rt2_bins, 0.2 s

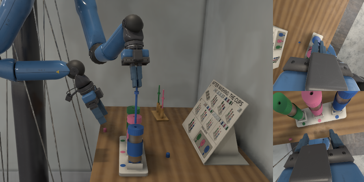R 297 -149 175, 46 14 -88, 22 -97 -5, 73. L 447 -229 343, 17 -37 -91, -91 -42 0, 7. Base. Camera 607 -1188 586, -16 95 -27, 98 17 3

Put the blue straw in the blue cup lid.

0 128 128 128 128 128 128 58 128 128 128 128 128 128 255 128 128 128
